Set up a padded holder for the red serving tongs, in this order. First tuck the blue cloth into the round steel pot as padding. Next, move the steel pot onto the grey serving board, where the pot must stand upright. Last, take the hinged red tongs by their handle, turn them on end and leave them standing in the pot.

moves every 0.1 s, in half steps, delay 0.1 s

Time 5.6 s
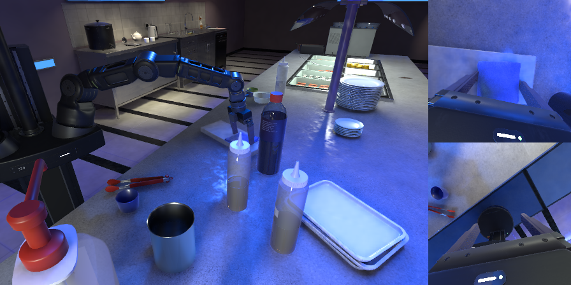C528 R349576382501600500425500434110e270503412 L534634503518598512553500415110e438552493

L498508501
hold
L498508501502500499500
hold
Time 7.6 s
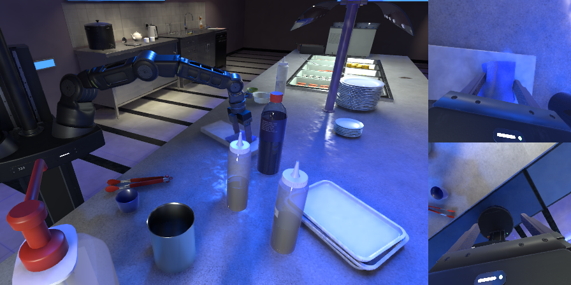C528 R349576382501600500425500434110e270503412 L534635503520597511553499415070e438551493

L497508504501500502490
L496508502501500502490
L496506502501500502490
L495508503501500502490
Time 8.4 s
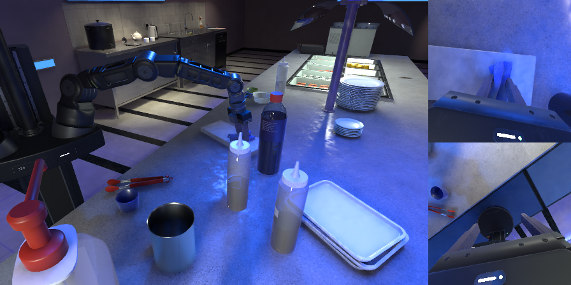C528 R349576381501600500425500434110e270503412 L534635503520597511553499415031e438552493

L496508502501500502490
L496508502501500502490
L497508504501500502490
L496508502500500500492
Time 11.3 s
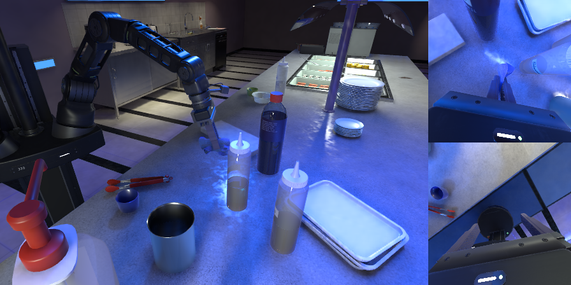C528 R349576381501600500425500434110e270503412 L502606435529595492485497401007e412517479

L452478401498530496500e480494475
L455480402498530496500
L456480401498532496500
L460486399500530496500
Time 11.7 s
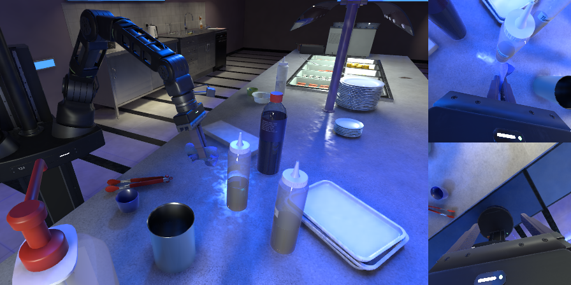C528 R349576381501600500425500434110e270503412 L490601410530594484460497408007e407516472

L463490397500530496500
L467494395498530496500
L469498394498530496500
L469500394498530496500
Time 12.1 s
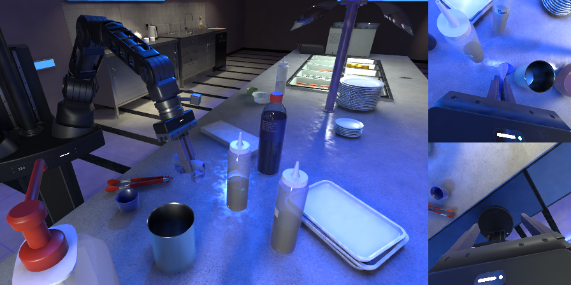C528 R349576381501600500425500434110e270503412 L484599390528593478443498418007e407520465

L469498394497528495500
L472498401497526495500
L474498412498524496500
L481500440499518498500
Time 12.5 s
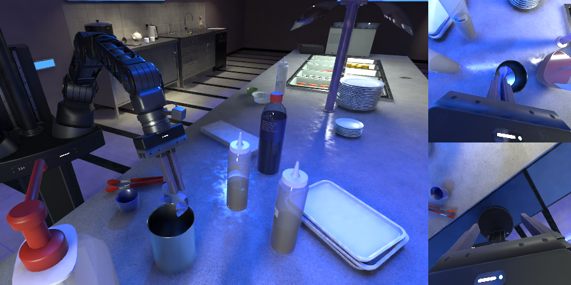C528 R349576381501600500425500434110e270503412 L477598367526593472427500432007e408532453

L491500466499510498500
R499502503 L496500484497506499500
L497500495
hold
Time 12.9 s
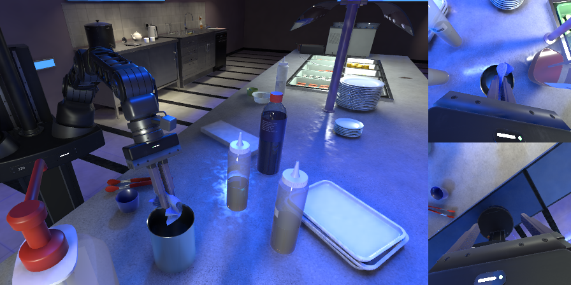C528 R349576381501600500425500434110e270503412 L474598357524592469421500439007e409541446

hold
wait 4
L500502504
hold
L499500503
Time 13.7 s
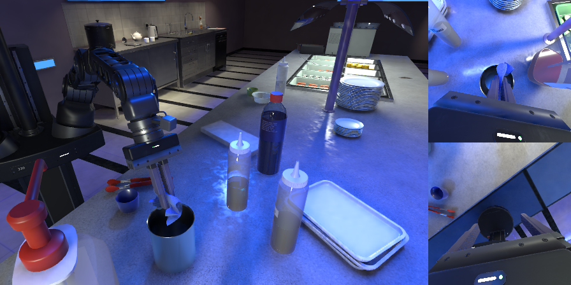C528 R349576381501600500425501434110e270503412 L474598357524592469421500439007e409541447

hold
hold
L498512501
L500524500
L503542501503500501500
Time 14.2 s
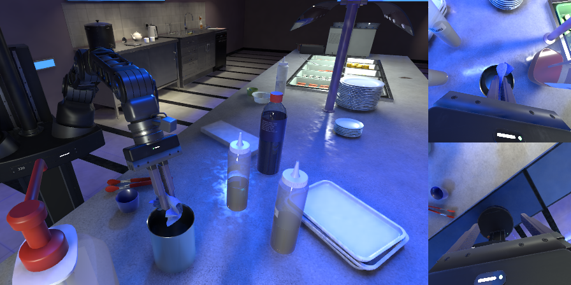C528 R349576381501600500425500434110e270503412 L475600357524592469421500439007e409541446

L504556500
L504564498503500501500
L500566500503502501500
L500566500501500502500
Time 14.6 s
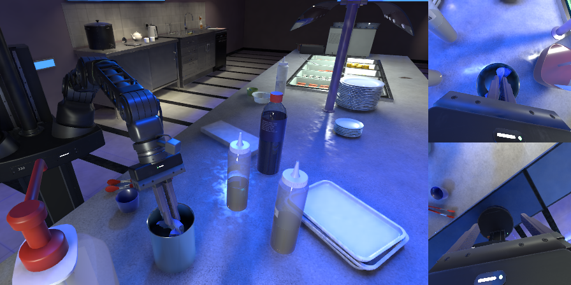C528 R349576381501600500425500434110e270503412 L475612356523593471421500439007e410546445

L501564502501500502500
L498560501
L498552501503500501500
L501538502
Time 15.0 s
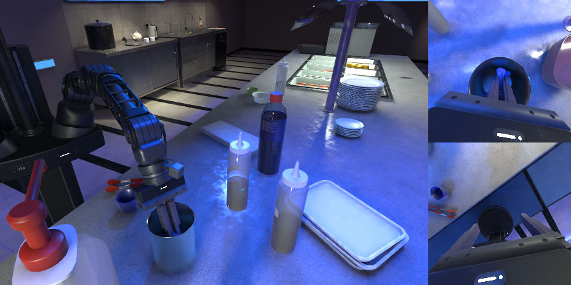C528 R349576381501600500425501434110e270503412 L475625356522594472421500439007e411551443

L501524502
L498510501
L498504501501502502500
hold
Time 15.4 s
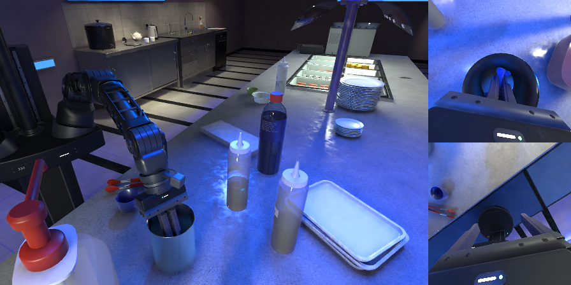C528 R349576381501600500425501434110e270503412 L476630356521594473421500439007e412555442

hold
hold
L498500501499500498536
hold
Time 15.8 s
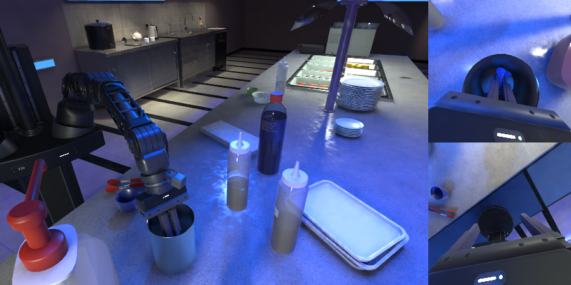C528 R349576381501600500425500434110e270503412 L476630356521594473421500439007e412556442

hold
hold
hold
hold
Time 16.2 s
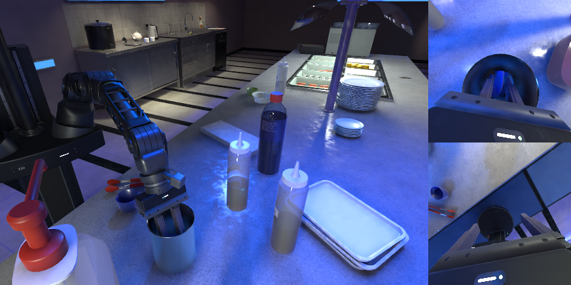C528 R349576381501600500425500434110e270503412 L476630356521594473421500439032e412556442

hold
hold
L497498504
L497486504
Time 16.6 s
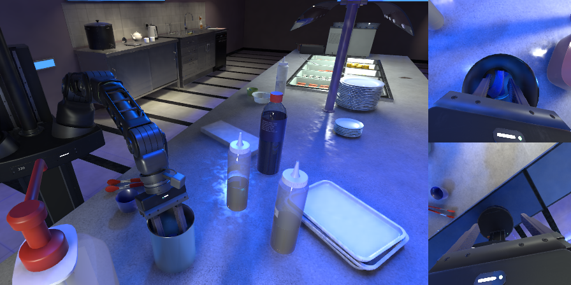C528 R349576381501600500425500434110e270503412 L476630356521594473421500439043e412556442

L495468503
L493442504497500499500
L489422506496500497500
L484412504496500497500
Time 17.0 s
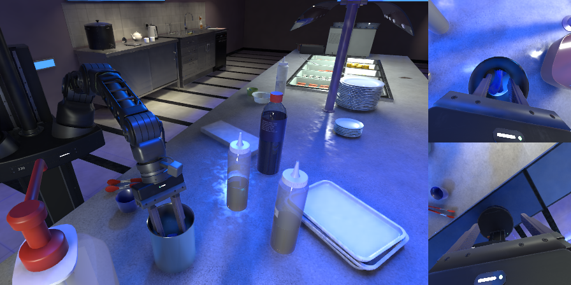C528 R349576381501600500425501434110e270503412 L475620357522593472421500439043e411550443

L476418497497500499500
L466442484497500499500
L461468473
L466490475499500498500
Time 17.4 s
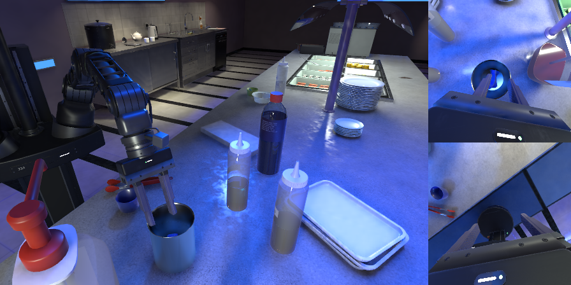C528 R349576381501600500425500434110e270503412 L469605354523592470421500439043e407540446

L479500482
L488502490
L494502497
hold
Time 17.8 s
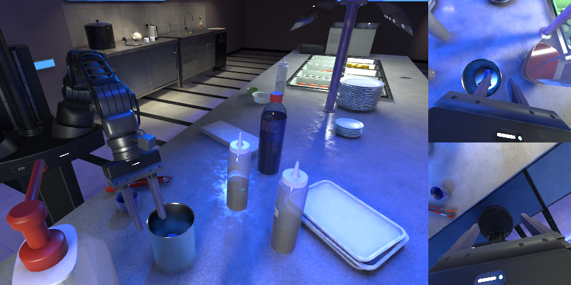C528 R349576381501600500425500434110e270503412 L465604350524592470421500439043e404541443

hold
L499502503
L498510501
L500518500
L499534498
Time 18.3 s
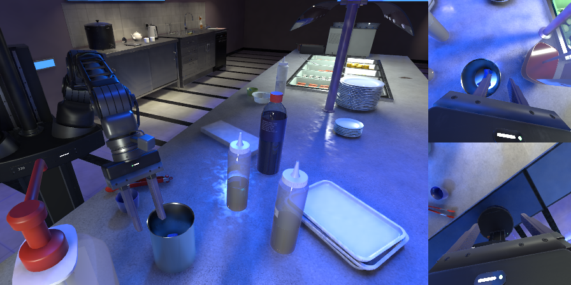C528 R349576381501600500425501434110e270503412 L465605350524592469421500439043e404541443

L501548497
L503554496
L503554496
L500550496
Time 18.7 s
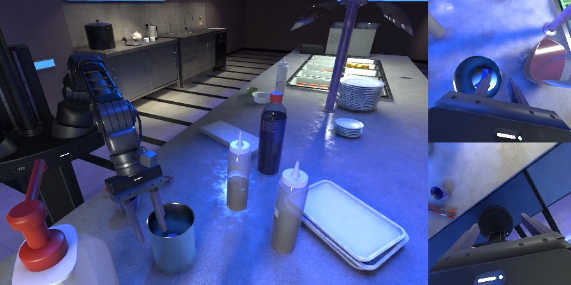C528 R349576381501600500425501434110e270503412 L465614349524592470421500439043e405544442

L501542497
L502530499
L500518500
L498510501
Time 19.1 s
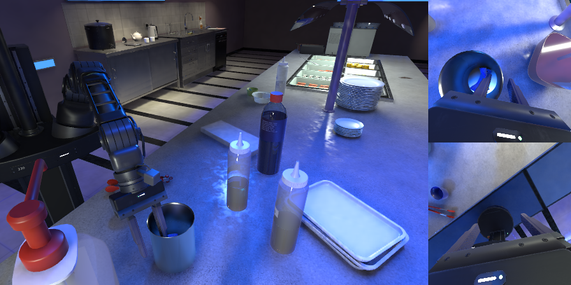C528 R349576381501600500425501434110e270503412 L466623348524592469421500439043e406549440

hold
hold
L501500502500500500460
L501500502500500500460
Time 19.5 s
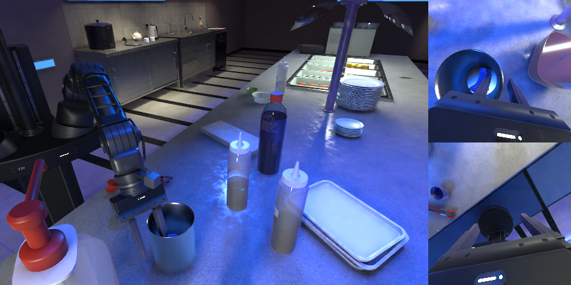C528 R349576381501600500425501434110e270503412 L465625348524592469421500439043e406549440

L499500503500500500460
hold
hold
L498500501500500500466
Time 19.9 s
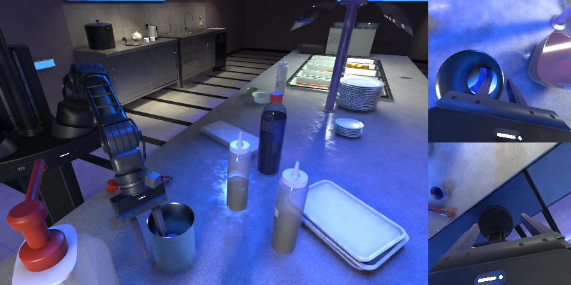C528 R349576381501600500425501434110e270503412 L466625348524592469421500439033e406549440

hold
hold
hold
hold
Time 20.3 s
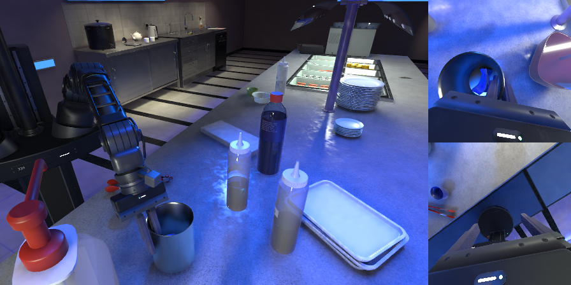C528 R349576381501600500425500434110e270503412 L466624348524592470421501439010e406549440

L497508499496500502500
hold
hold
L497502499
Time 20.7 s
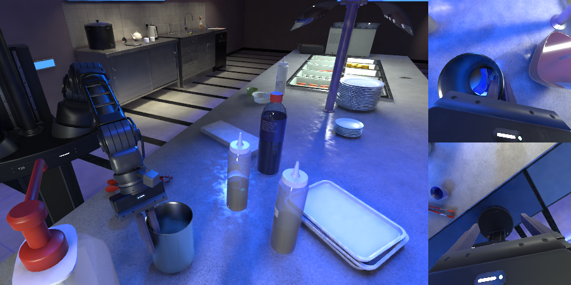C528 R349576381501600500425500434110e270503412 L466624348525592470420502439009e406549440

L496494502
L496480502
L500466509
L505458522500498500500
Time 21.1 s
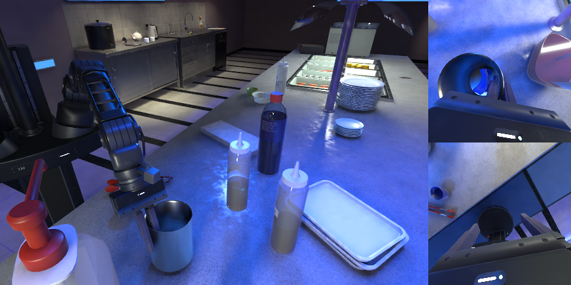C528 R349576381501600500425501434110e270503412 L465621349523592469421500439009e406547441

L511458537502494499500
L519468558502490499500
L529482575502486499500
L538492588502484499500
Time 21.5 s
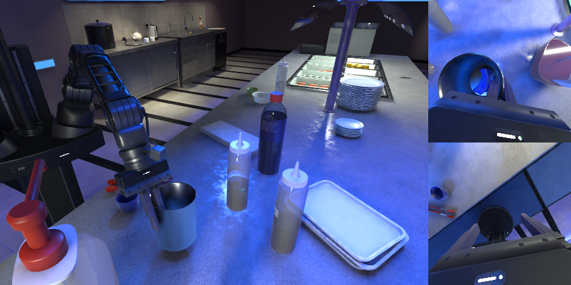C528 R349576381501600500425501434110e270503412 L469614358525592470424500435009e406537446

L540496596502482499500
L542498600502482499500
L542500600502482499500
L542500600504482498500
